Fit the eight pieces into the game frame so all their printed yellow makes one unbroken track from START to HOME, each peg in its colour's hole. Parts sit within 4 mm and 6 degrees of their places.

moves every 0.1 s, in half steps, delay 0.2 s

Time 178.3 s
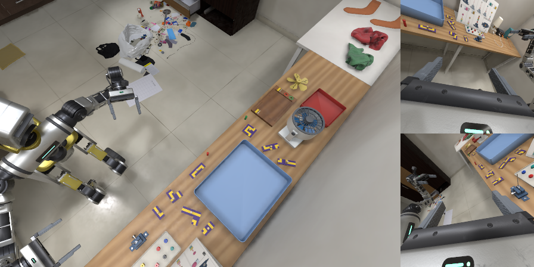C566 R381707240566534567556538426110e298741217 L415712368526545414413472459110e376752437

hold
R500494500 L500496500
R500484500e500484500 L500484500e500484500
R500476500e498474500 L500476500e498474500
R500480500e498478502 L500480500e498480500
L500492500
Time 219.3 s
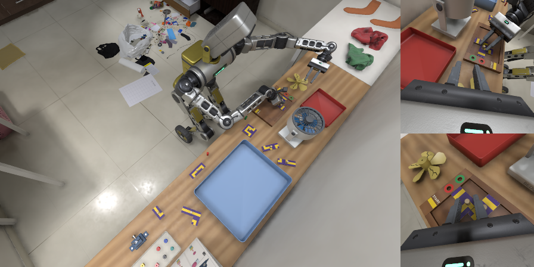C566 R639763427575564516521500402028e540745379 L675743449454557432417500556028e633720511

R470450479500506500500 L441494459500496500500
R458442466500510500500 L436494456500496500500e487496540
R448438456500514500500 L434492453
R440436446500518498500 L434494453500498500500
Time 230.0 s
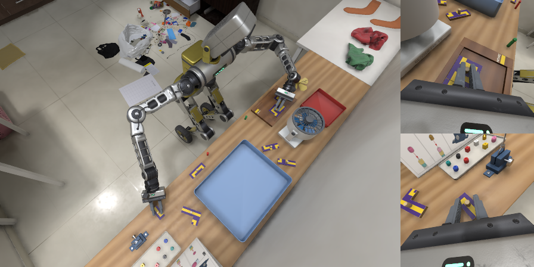C566 R451766258515556419402500482028e426707367 L626763408461559429413500549010e630728516

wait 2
R500500500500500500472 L500500500500502500518
hold
L500500500500500500500
hold
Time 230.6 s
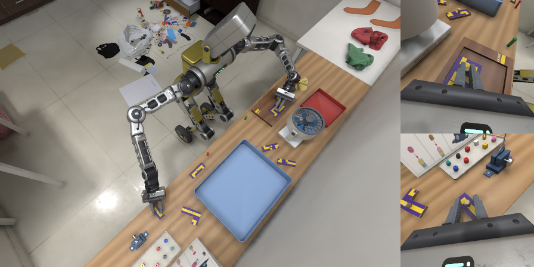C566 R451766258515556419402500482014e426707367 L626763408460559430413500549026e630728516

R500496500 L502498502
R500490500 L503492503
R500476500 L507482508
R502458502 L513472515
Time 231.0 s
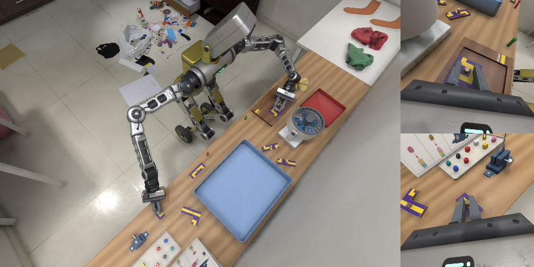C566 R451766258515556419402500482010e426707367 L626763408460559430413500549028e630728516

R514448511500498500500 L525466526
R532448523500492500500 L542462535500502500500
R551454538500488500500e482488529 L554462544500504500500
R569462552500484500500e481486533 L565464551
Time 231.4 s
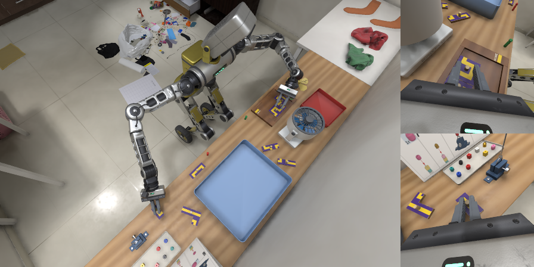C566 R454755260517556419402500479010e424703371 L632755414460559430413500550028e630725520

R581468562500482500500 L572470556500504500500
R586470565500480500500 L574474557
R586470565500480498500 L574478557500504502500
R584470567500480498500 L576478557
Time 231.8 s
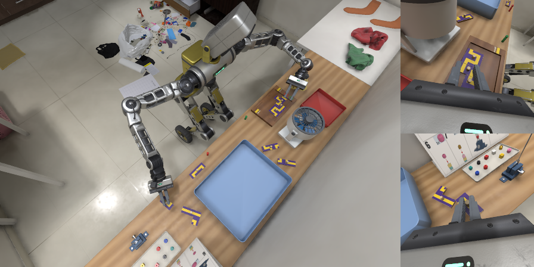C566 R471747273527556422406499467010e420700377 L647748426458558431415500552028e629723523

R584470565500480500500 L576482557500504500500
R586470565500480500500 L576486557498504500500
R586472565500480500500 L572492554500504500500e513486466
R584476567500480500500 L565494549
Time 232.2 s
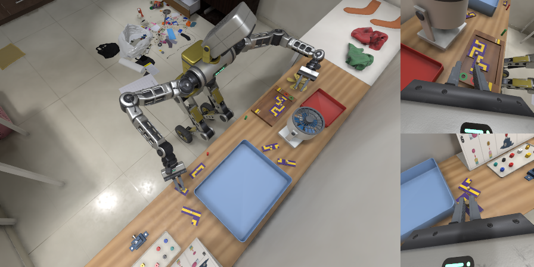C566 R487741287537556426411500455010e419699380 L661744438456557431416500554028e630722519

R586484567502480500500 L551496538500502498500
R588490568502480498500 L535500526
R588494568500480498500 L519500514502502500500
R586498567500480500500
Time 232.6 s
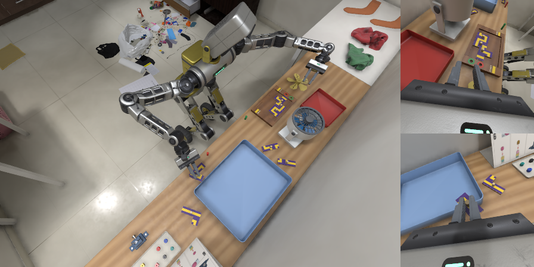C566 R508736304549556434420500440010e420700378 L675743449454557432417500556028e633719511

R587500570500480500500 L500502498500500500500
R587500570500480500500 L500502498
R587500570500480500500
R587502570500480500500
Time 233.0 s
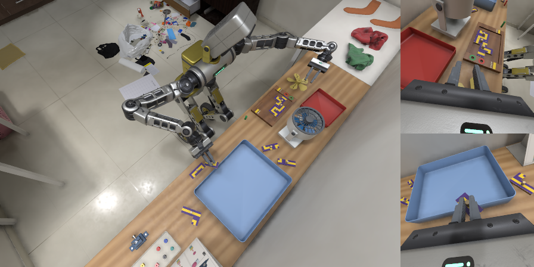C566 R525736318558556441428500430010e425705369 L675743449454557432418500557028e633719510

R587502570500480500500
R585500569500480498500
R585498569500480498500
R587500572500482500500e598546441
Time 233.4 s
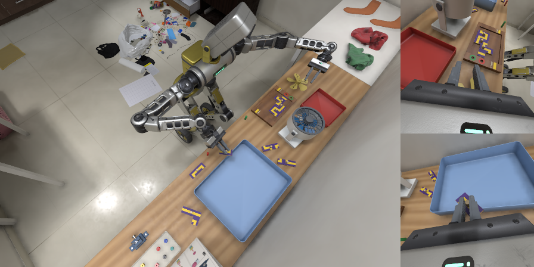C566 R546736336567556451441500419010e439716355 L676743449454557432417500556028e633719510

R587500572500482500500
R587500572500480500500
R585502571500480500500
R585500571500480500500
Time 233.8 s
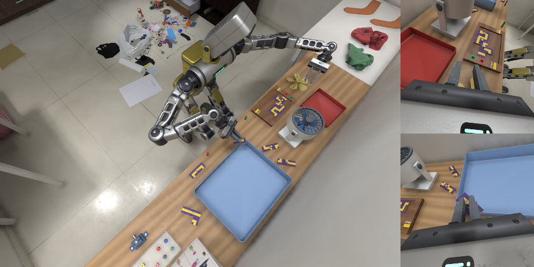C566 R563736350573556460452500412010e462726344 L676743449454557432417500556028e633719510

R587500572500480500500
R587500572500480500500e607510498
R585500571500480498500e601502507
R583500571500480498500
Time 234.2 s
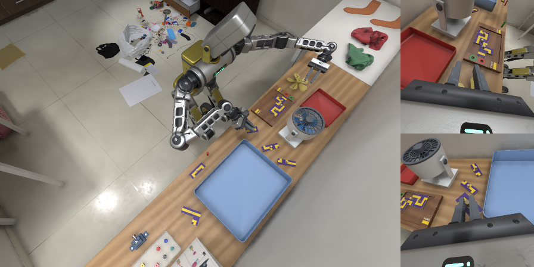C566 R582736366578556471466500406010e488730342 L676743449454557432417500556028e633719510

R583504571500480500500
R583512571500480500500
R581520569500480498500
R580526568500480498500
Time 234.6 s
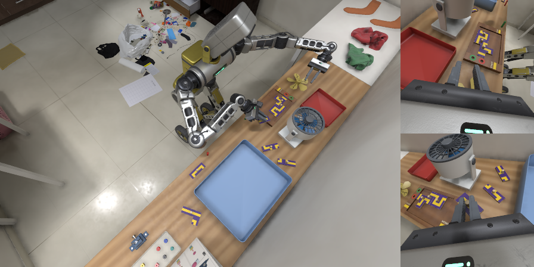C566 R601737382581556484480500402010e508732347 L676743449454557432417500556028e633719510

R580530568500480500500
R580532568500480500500e565506540
R580532568502482498500e562504544
R580530568502482498500
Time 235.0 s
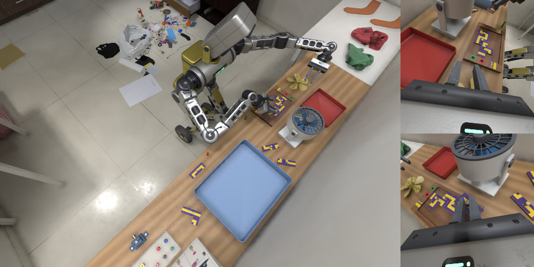C566 R621744400583556497497499400010e524734356 L676743449454557432417500556028e633719510

R580532568500480500500
R580532566500480500500
R573530561500482498500
R561530552500484498500
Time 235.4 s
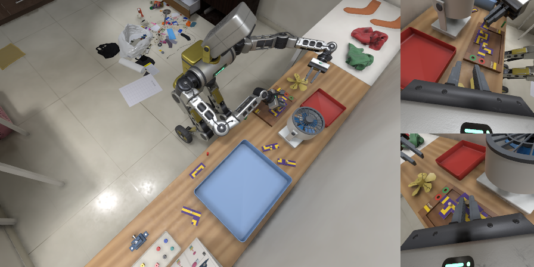C566 R636750413582556508510500400010e537735368 L676743449454557432417500556028e633719510

R543530536500488500500
R525528518
R509524506
R502518500
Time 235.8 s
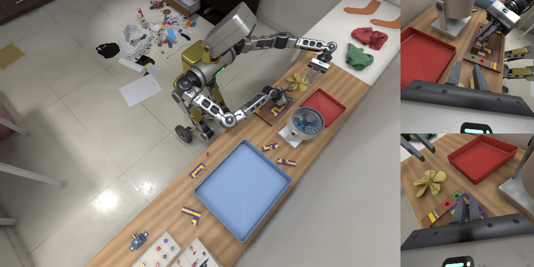C566 R649757424581556516520499402010e543736377 L676743449454557432417500556028e633719510

R500512498
R498508498
hold
R500502500
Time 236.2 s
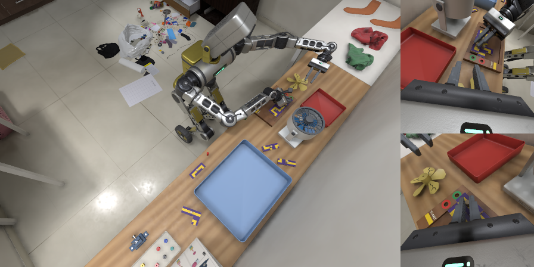C566 R649760424581556517520500402010e543738377 L676743449454557432417500556028e633719510

hold
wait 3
R502500500500498500500
R502502500
R500504500
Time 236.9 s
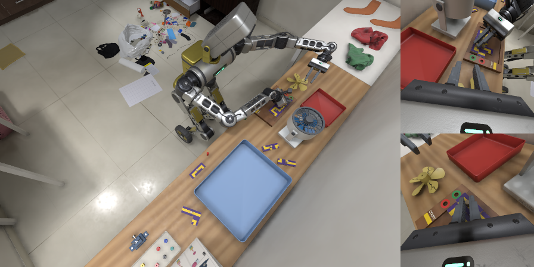C566 R649760424581556517520500402010e543738378 L676743449454557432417500556028e633719510

R500508500
R500510500
R500508500
R500506500
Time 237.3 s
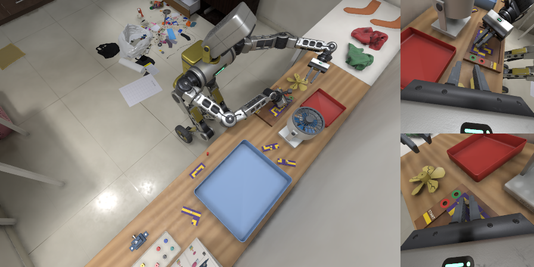C566 R649762424581556517521500402010e543738378 L676743449454557432417500556028e633719510

R500506500
R500506500
hold
hold
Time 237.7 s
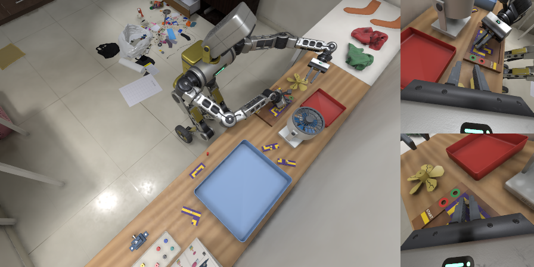C566 R649763424581556517521500402010e543739378 L676743449454557432417500556028e633719510

R500502500502500500518
hold
hold
hold
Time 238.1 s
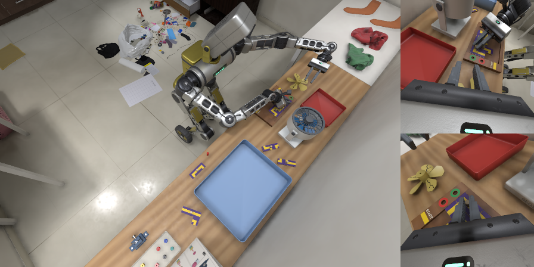C566 R649763424581556518521500402028e543739378 L676743449454557432417500556028e633719510

R498494500 L495498497500498500500
R494488499 L483498492500492498500
R487482495498502500500 L466496487502486498500
R480474490498506500500 L451494479502480498500
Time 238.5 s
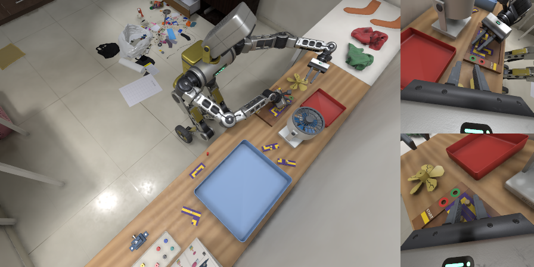C566 R648762424581556517521500402028e542739377 L673743448457558431415500553028e632719514

R469470481500510500500 L441494471502476500500
R454470468500518500500 L431492469502474500500
R438474454500526502500e468500460 L426492466502472498500
R428478444502532502500e464498458 L424492463502470498500
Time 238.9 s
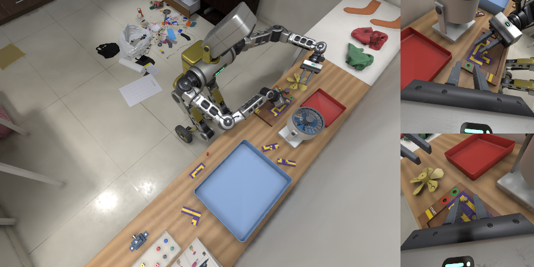C566 R641756420582556510513500401028e539739372 L662742442469560426408500539028e626719530

R424480437500536500500e461504461 L429494460502470498500
R420482434500538500500 L433498457504472501500
R420484434500540502500 L437498452504472501500
R420484434500540502500 L442500447502470500500
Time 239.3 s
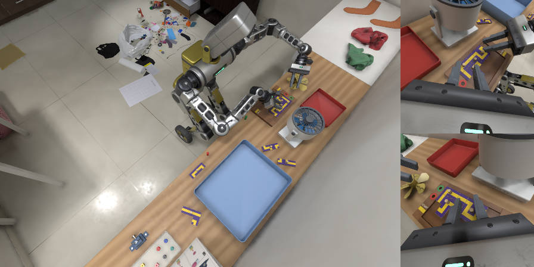C566 R622751404581556486483500402028e530740363 L644741432489562423401500514028e620716539

R418484435502538502500e467490471 L445502441502470500500
R418486435502538502500e467464462 L450504436504472501500
R418490435500538502500e468440458 L453506435504470501500
R416494435500538502500e464430460 L455506435504470501500
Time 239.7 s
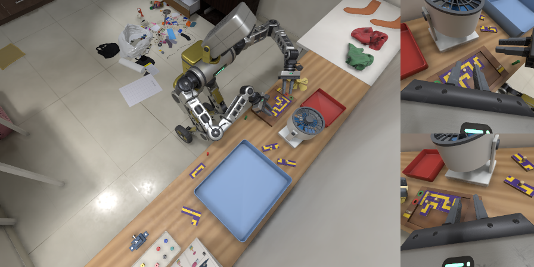C566 R604747390574557463455501411028e523736356 L633741418506564424400500493028e624717533

R414496435500540502500e459430461 L457504434502470500500
R414498435502540502500e460430469 L457506434502468500500
R413500436502538502500e458432477 L457506434502468500500
R411500436502538502500e454434478 L462506430502470502500
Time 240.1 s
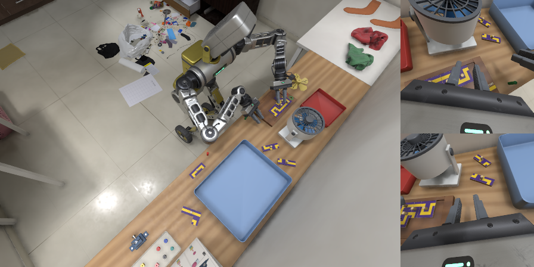C566 R586746375560557444431501427028e514722347 L622743403523566428405500470028e633721512

R411498436502540502500e450434483 L466510429503470503500
R413498436502540502500e449434489 L468512428504470501500
R413498436500538502500e444440492 L473512427502470500500
R411498438500538502500e440442495 L479512424502470502500
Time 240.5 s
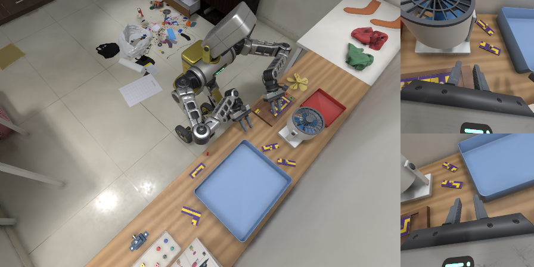C566 R566746361541558429413501450028e502707343 L615745387538568437414500449028e634723483

R411500440502538502500e438444501 L482516421503470503500
R413502440502538502500e438448505 L480520412503468503500
R412504442502538500500e439462509 L479520406502466502500
R412508442502538500500e434492504 L479520408502466502500
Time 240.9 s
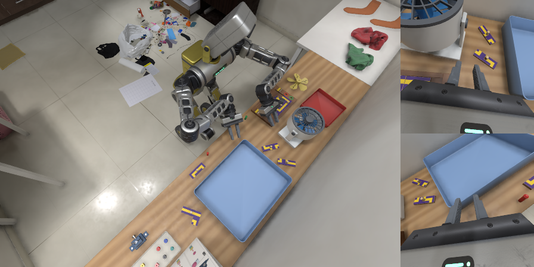C566 R549746349521558422404500474028e488695343 L612748371549570448427500432028e625723458

R412510442500538500500e432514502 L482520414502470502500
R412512442500538500500 L488524432502476502500
R414512445502538500500 L494524454500484502500e450490457
R414514445502538502500 L499522475e478484479
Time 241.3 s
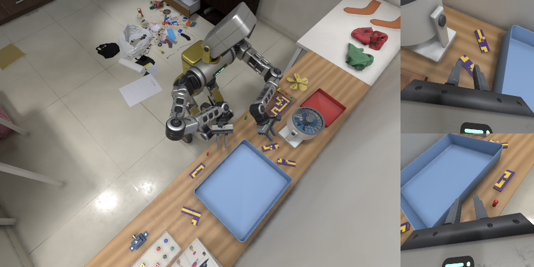C566 R527748334495559420400501506028e472696343 L608754351559572463446501416028e608722437

R413514447500538502500 L504520491500498502500e495492495
R417514449500536500500 L505516497
R428514454500532500500 L500510498
R444518464500524500500
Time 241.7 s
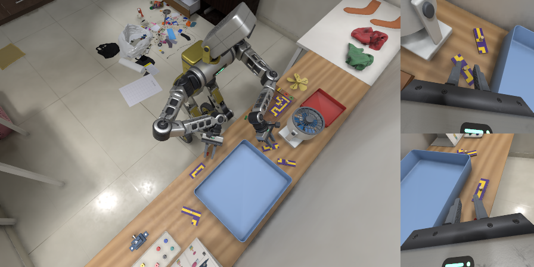C566 R509752322473560425406500534028e457702346 L609757349559572464448500415028e605721435

R463518474500514500500
R479520483500506500500
R492518490
R497512493
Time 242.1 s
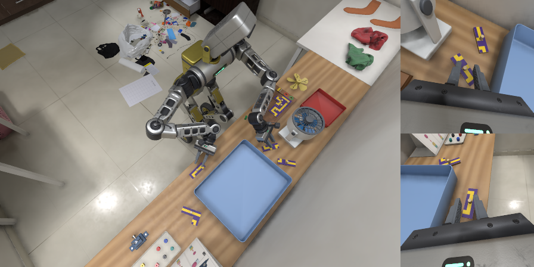C566 R502755317466560428410500543028e451706348 L609758349559572464448500415028e605721435

R499508496
hold
hold
R502500500500502500500 L504508499
